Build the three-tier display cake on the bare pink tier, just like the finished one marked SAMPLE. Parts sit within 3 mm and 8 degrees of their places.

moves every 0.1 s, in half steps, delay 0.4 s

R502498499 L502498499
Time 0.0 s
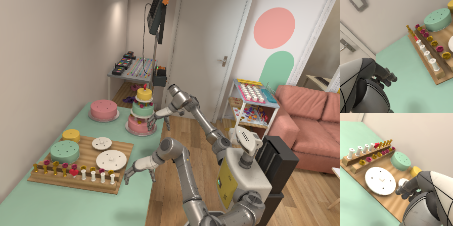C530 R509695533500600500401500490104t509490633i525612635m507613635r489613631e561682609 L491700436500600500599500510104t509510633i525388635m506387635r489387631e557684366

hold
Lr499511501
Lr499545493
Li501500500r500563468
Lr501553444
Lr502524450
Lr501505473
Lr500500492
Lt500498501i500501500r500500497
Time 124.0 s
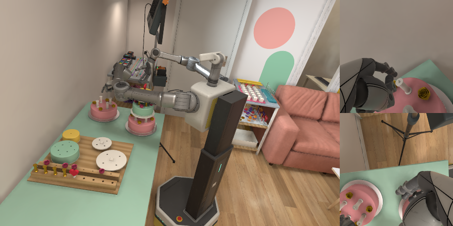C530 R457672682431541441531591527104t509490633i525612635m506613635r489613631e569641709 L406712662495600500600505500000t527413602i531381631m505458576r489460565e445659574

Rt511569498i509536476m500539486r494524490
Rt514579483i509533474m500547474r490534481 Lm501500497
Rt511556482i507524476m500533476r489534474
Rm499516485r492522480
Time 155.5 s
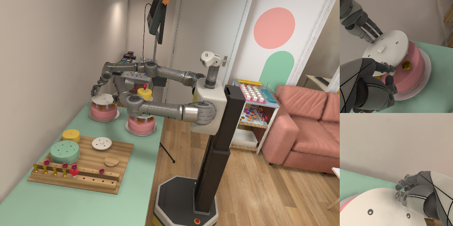C530 R386715655518598494416518550024t526588616i531621629m506637633r481621631e484646663 L433714627513599494585486449000t527414602i532366624m505456571r489459564e471656532

Li500499499
Li500497498
Li500496497
Li501496497
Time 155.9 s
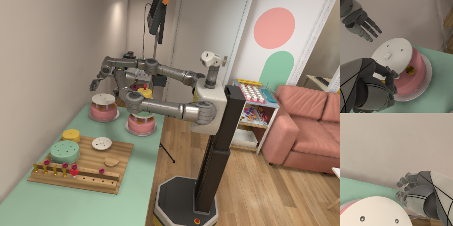C530 R385706656517598494416518550027t526588616i532627625m506637633r479628628e484642663 L435705626514599494585485449000t527414602i531383633m505456571r489459564e470652531

R507496497 L505496496i501496497
R507496497 L503498495i501496497
R507496497 L503498495i500496497
Li500496497
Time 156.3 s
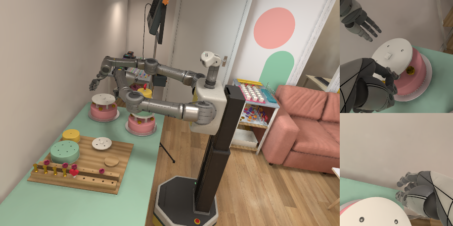C530 R385706656517598494416518550027t526588616i533627625m506637633r479628627e484642663 L434705626514599494585485449000t527415602i530385634m505456570r489459564e470652531

Li500496497
Li501496497
Li501494497
Lt500499502i502490495m500503509r500501503
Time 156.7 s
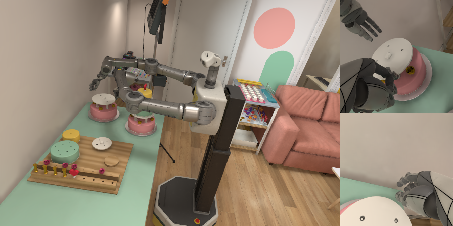C530 R385706655517598494416518550027t526588616i533627625m506637633r479628627e484642663 L435705626514599494585485449000t527415602i531385634m505456570r489459564e470652530

Lt499499509i504474484m500491544r500501529
Lt499497511i505464473m500440566r496466563
Lt499501512i505466471m501378530r489405552
Lt500497504m501390495r487387511
Lm501438472r491419478
Lt500498500i501497496m500480480
Lr499488487
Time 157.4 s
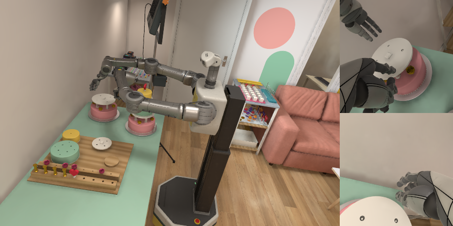C530 R385706656517598494416518550027t526588616i533627625m506637633r479628627e484642663 L435705626514599494585485449006t526413613i535357617m505426633r488447615e470652530

Lr499494493
R505496496i501505498m500505497r499505497 L503490497
R506492488497502500500i502512493m500513493r498513493 L503470497
R508486478496502501500i502515491m500516490r498516490 L502446496500498500500i499502503m500503503r500502503e500480503
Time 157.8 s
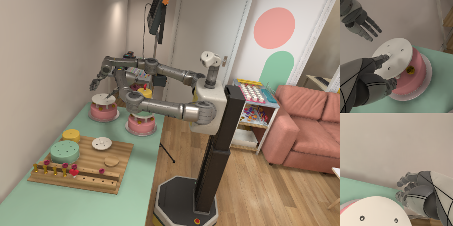C530 R385706656517598494416518550027t526588616i533627625m506637633r479628627e484642663 L435705626514599494585485449058t526412616i537342601m506332608r476345607e470652530

R508482468493504501500i502511492m500512492r499512492 L503420487502494499500i499506507m500506508r501506507e499470498
R507478461490506500500m500506495 L505408478506488498500i499509510m500510511r501509510
R508474452487506500500 L507416464511478494500i499510510m500512512r501511511
R510472448486506501500 L507436451514470491500t500500499i500501501m500498497r500502502
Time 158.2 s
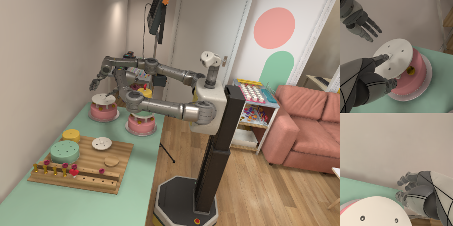C530 R385705654518598493416519551036t526588616i534636621m506646628r478637622e484641663 L435701626514599494585485449060t526412617i537342601m506330605r475340601e470649530

R508468447486508501500 L507448448515466490500t500499499i499505505m500498497r501506505
R509468444486510501500 L507458448515466490500t501498498i498510508m500503501r501511509
R510470443486510501500 L510474448515466493500t501495496i498514511m500509507r502514511
R510472446486508501500 L510488448515466493500t501496496i498512508m500506504r502515510
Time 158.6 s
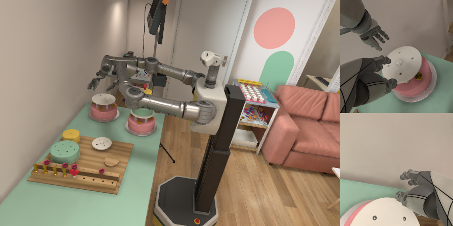C530 R386701646517597485418522552045t526588616i535644615m506654621r477646616e484639663 L435685621517599501590485459047t526412616i536352612m506345622r476351613e469642523

R508470447484508503500 L510504448515466493500t499502502i501494496m500496495r499494495
R509470444484508503500 L508516447516468495500
R509470444486510501500 L510526448516468497500
R509470444486510501500 L510528448516466497500
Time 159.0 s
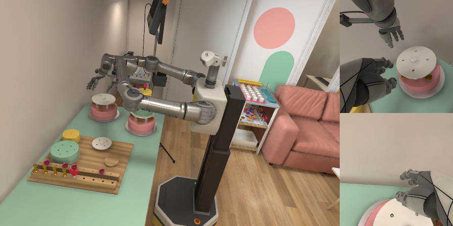C530 R387695635514595474421527555045t526588616i535644615m506655621r477646616e484636662 L437678611519597517597484480035t527409613i534363621m506352627r478363622e469641511

R510470446486508501500 L511530450516466497500i500500499
R511472447486508501500 L511534450516466500500
R510472448487510503500 L512538452516468500500e511544447
R509474451487510503500 L512544452516468500500e513548453
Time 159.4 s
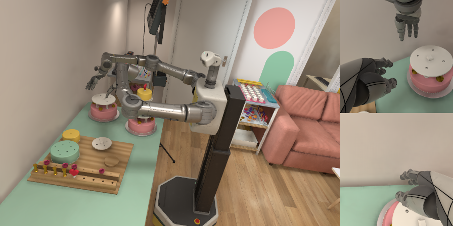C530 R388690623511592463424532557045t526588616i535644615m506655621r477646616e484634661 L438681602516593533598482502043t526412616i535356616m506349626r477355616e470646499

R507478458488508502500 L511550453514468501500e515550455
R506480467491506502500 L510550458513470503500
R505488475493504501500 L510546468510478502500
R505488483 L506532479507484502500
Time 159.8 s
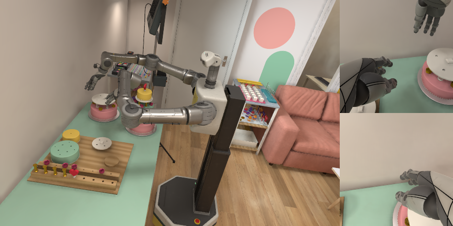C530 R390684612507588454428536559045t526588616i535644615m506655621r477646616e484633660 L439689592507588547595481523043t526412616i535356615m506349626r477355616e472654488

R504494492 L504516489503492500500
R503496497498500501500 L503504497
hold
R504498502
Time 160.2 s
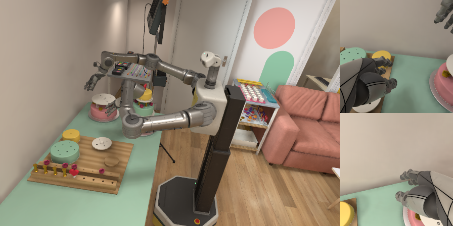C530 R390681605504585448430539559045t526588616i535644615m506655621r477646616e484632658 L441698584495584555590479539043t526412616i535356615m506349626r477355616e475661481

hold
hold
R503500500 L501498502
R501500502 L501500502
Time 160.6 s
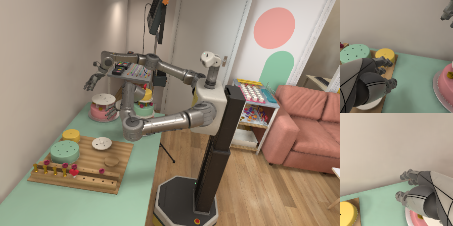C530 R390680605504585448430540559045t526588616i535644615m506655621r477646616e484632659 L441700584494583555589479541043t526412616i535356615m506349626r477355616e475662481

hold
hold
L503498500
hold
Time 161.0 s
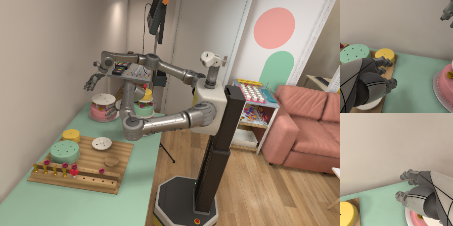C530 R390681605504585448430540559045t526588616i535644615m506655621r477646616e484632659 L440700584494583555589479541043t526412616i535356615m506349626r477355616e475662481

B500504498
B499514495
B498528491
B498541487
B497552484
B497560481
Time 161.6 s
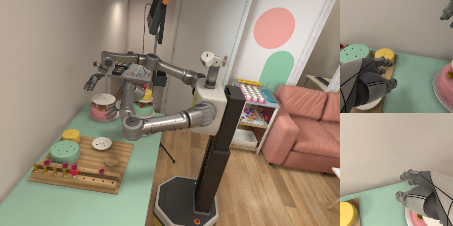C530 R390681605503585447430540559045t526588616i535644615m506655621r477646616e484632657 L440700584495584555589479540043t526412616i535356615m506349626r477355616e475662480

L502498499 B497565479
B497567478
B497565479
B497561481
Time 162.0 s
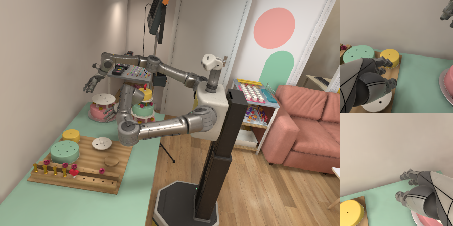C530 R391681592501585447433540562045t526588616i535644615m506655621r477646616e487632641 L441700569497583555591479536043t526412616i535356615m506349626r477355616e470662465

B497554483
B497545486
B498533489
B499519494
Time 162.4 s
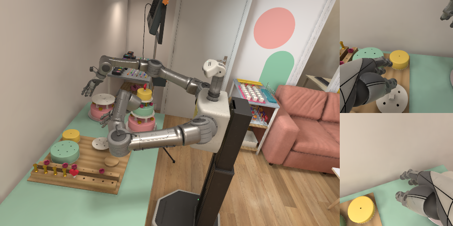C530 R392680578498585448437540567045t526588616i535644615m506655621r477646616e491632621 L440700552500583555593479531043t526412616i535356615m506349626r477355616e463662446

hold
hold
hold
hold
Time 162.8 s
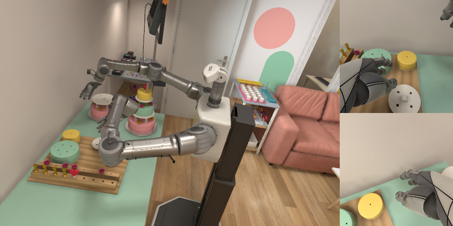C530 R392680569496585448439539569045t526588616i535644615m506655621r477646616e492632610 L439700541502583556594479528043t526412616i535356615m506349626r477355616e458662436

hold
hold
hold
hold
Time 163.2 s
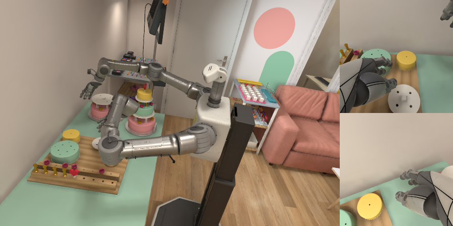C530 R392681571496585447439540568045t526588616i535644615m506655621r477646616e492632610 L439700543502583555594479528043t526412616i535356615m506349626r477355616e459662436

R501504492497502500500 L488502494503494497500
R499512480494502502500 L473504486506486495500
R494520467491504502500 L456508474509476492500
R490526459488506504500 L444510468511470491500
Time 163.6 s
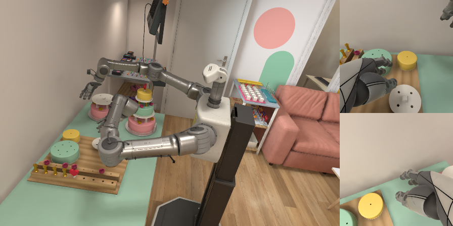C530 R392681570496585448439540569045t526588616i535644615m506655621r477646616e492632610 L439700542502583555594479528043t526412616i535356615m506349626r477355616e459662435

R488530450485508504500 L437510466514468491500
R488534448485510504500 L435510468514468491500
R487536446484510505500 L436510469515466493500
R487538443484510505500 L438512468515466493500
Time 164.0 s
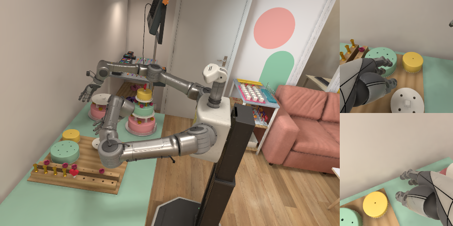C530 R390684564494582443440543568045t526588616i535644615m506655621r477646616e491635608 L430702538498580560587472540043t526412616i535356615m506349626r477355616e460664432

R487536443484510505500 L439512469516466495500
R487536443483510504500 L439512469516466495500
R487536443484510505500 L439512469516464495500
R487536446484510505500 L439512469516466497500
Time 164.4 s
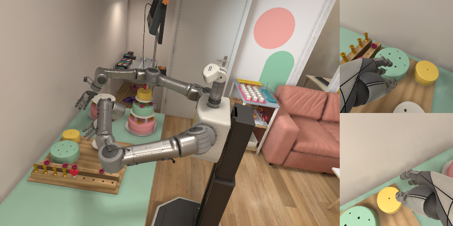C530 R386692552487575435443548567045t526588616i535644615m506655621r477646616e488641604 L416704532488574567574462555043t526412616i535356615m506349626r477355616e461667429

R489536445484512505500 L440512471516466497500
R489536445485512504500 L440510471516466497500
R487536443485512504500 L442510473517464499500
R487536446485510504500 L442510473516464500500
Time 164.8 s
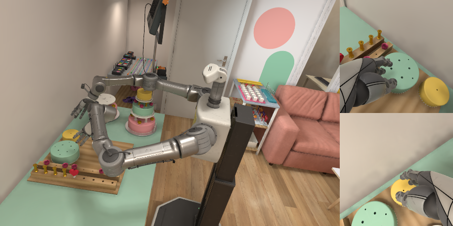C530 R383699540481566428446554564045t526588616i535644615m506655621r477646616e486648598 L402707525474566570558452566043t526412616i535356615m506349626r477355616e462671428

R491534454487510503500 L443512474514466501500e501522520
R495532465490508503500 L447514476514468501500
R498524478493506503500 L462518482511476501500
R500518487 L474518487507484502500
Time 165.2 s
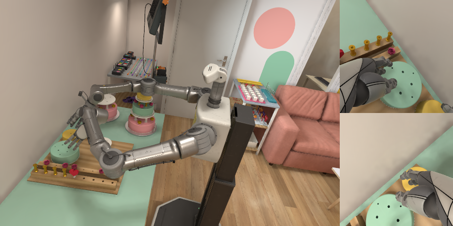C530 R379707529473558423450560562045t526588616i535644615m506655621r477646616e484655590 L389709519458559569539443572043t526412616i535356615m506349626r477355616e462674429

R503510495498502501500 L489512496504492502500
R504502499
L504496502500498500500
L504496502
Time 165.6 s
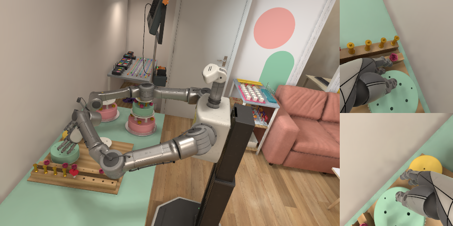C530 R377713523469553421451563561045t526588616i535644615m506655621r477646616e484660586 L379713515446553565527438573043t526412616i535356615m506349626r477355616e463677432

hold
R504498502 L503500500
R504510499 L504512492
R505524496 L504526486
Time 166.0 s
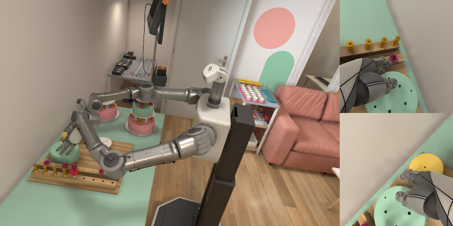C530 R377713522469553421451563561045t526588616i535644615m506655621r477646616e484660585 L378713515445552565526437573043t526412616i535356615m506349626r477355616e463678432

R503532497 L504536489
R504530499 L503538497
R504530502 L504538502
R504532502 L503538503
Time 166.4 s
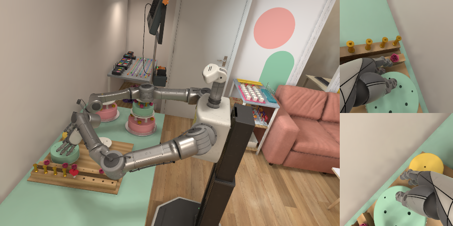C530 R377716522469553421451563561045t526588616i535644615m506655621r477646616e484662585 L379716513445553564526437573043t526412616i535356615m506349626r477355616e464679431

R504532502 L503536500
R506530501 L503536500
R507530499 L502526506
R506526501 L502514512
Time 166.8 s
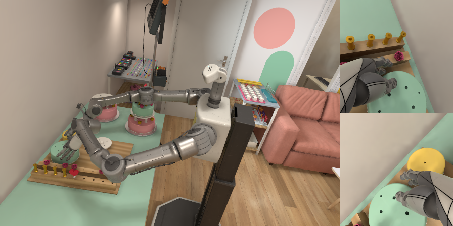C530 R377723522469553421451563561045t526588616i535644615m506655621r477646616e484666582 L379724513445553565526437573043t526412616i535356615m506349626r477355616e465683431

R505516496 L501504514
R505504491 L500498516m500497496
R506498488 L498498517m500496495
R506496488 L498498517m499496494
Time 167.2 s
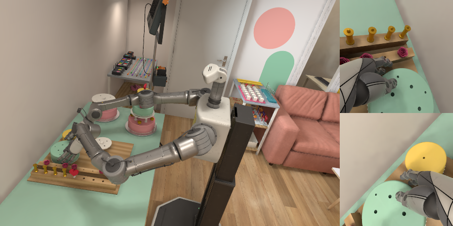C530 R377730522469553421451563561045t526588616i535644615m506655621r477646616e485671580 L378731514445552565526437573043t526412616i535356615m506349625r477355616e465686432

Rm500498502 L501498514m500497495
Ri499499502m500497503 Lm499500496
Ri499498502r499498502 Lm499501499
Ri499498503m499496504 Li499503503
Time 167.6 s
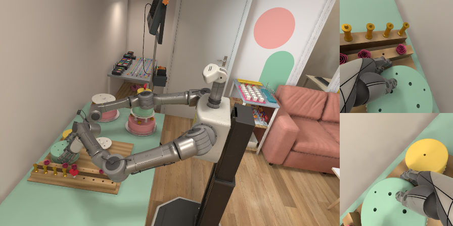C530 R377731520468553421452562562047t526588616i536645613m506657619r477647615e484671578 L378731516444553564525437574047t526412616i535355614m507343620r477355616e465685435

Ri499497503m499495504r499497502 Lm500502502r500502502
L501496504i499504504m500504504
R506486495i499497502m499495504 L501488504m500504505
R506476495r500498501 L502478506i499505504m500504505
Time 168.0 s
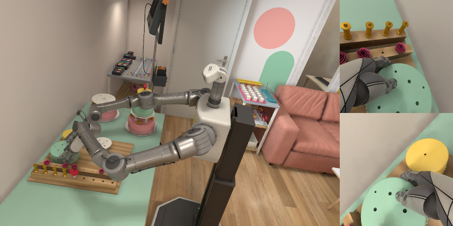C530 R377731520468554422452562562047t526588616i536646614m506657619r477647615e484671578 L378731517444553564525438574048t526412616i536353613m506343616r477353615e465685436

R506470495m500495504 L502470506i499505504r501503503
R509468495i500497502r501498502 L505470506m500505505
Rm501494505 L505478506i500505504
Rm501494505 Lm501505505
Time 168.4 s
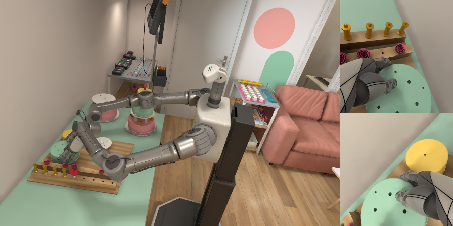C530 R377730520468554422452562562046t526588616i534645614m505656620r476646615e484670578 L377730516444553564525438574047t526412616i535354614m505343618r476353615e464685436

R506494495i501497502m501493505 Li500505504
Rr501498502 Li500505504
Ri501497503 Lm501506505
R508492494m500493506r501498502 L503492507
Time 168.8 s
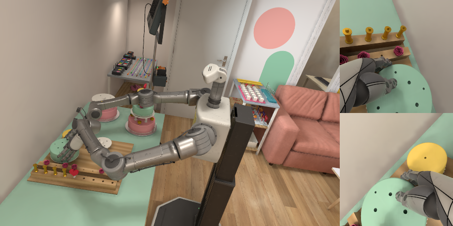C530 R377726520468554422452562562046t526588616i534645614m506656620r476646616e484668580 L378726516444553564525438574046t526412616i535355614m506344620r477354616e464683435

R508482494 L503482507i500505504r501502501
R506468495i500496503 L503470507m500506505
R507450502497496500500m500492506 L504454517501500502500i500505504m500507505
R507438512497494500500r501498501 L504440527501498502500
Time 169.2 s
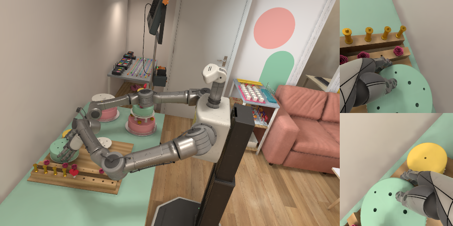C530 R377726520468554422452562562046t526588616i535645615m506656620r477646616e484668580 L378726516444553564525438574046t526412616i535355615m506344620r477354616e464683435

R507428528497490500500 L505426545501494502500r500501501e486474543
R507420543497486500500i500497502m500492506 L507422559501490502500
R507418553497482500500 L508418571503488503500m500507505
R508418558496480501500 L506420575504486502500
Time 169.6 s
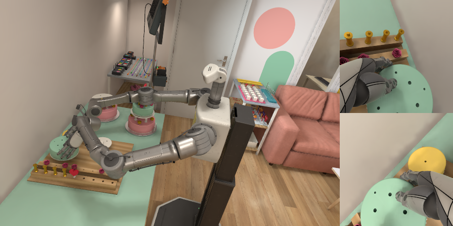C530 R377719522469554422452562562045t526588616i535644615m506655621r477645616e484663583 L378719518443554563524438575046t526412616i535356615m506345621r477355616e462679436

R507420556496480501500 L506420575504486502500
R507420556497482500500r501499501 L508420573501486502500m500507506r500501500
R507422553497482500500 L508422573501486502500
R507424553498482501500r501499501 L508426571503486503500e500436585
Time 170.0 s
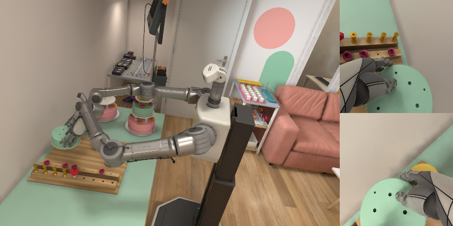C530 R377704533477554419446562557045t526588616i535644615m506655621r477645616e485657592 L378704529438554557516438577045t526412616i535356615m506345621r477355616e459671449

R507436543497484503500 L507436559503490503500r500500501e502440576
R508450529496486501500r500499501 L504448543503492503500
R509470511i500498502 L503470526
Rm500491507r500500501
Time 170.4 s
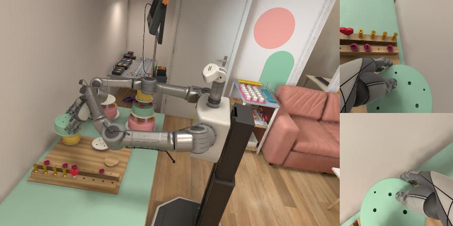C530 R377690546485554417440562551045t526588616i535644615m506655621r477645616e486651597 L379690542432554549508438578045t526412616i535356615m506345621r477355616e457660465

R507492489 Lr500501500
L503494503i499504504m500508506r500500499
hold
Ri501497503
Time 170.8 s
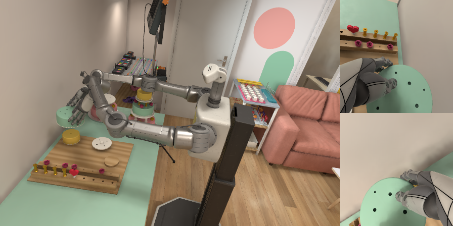C530 R377683551489553416438562547046t526588616i535645615m506656620r477646616e486649597 L379683548429554546504438579045t526412616i535356615m506345621r477354616e458654472

Rm500490508r501498500 Li500505503
L503496503503502500500r500500501 B500498497
Ri500496502 Lm501509507 B500496494
Rm500490508r500499500 L503496507 B501494492
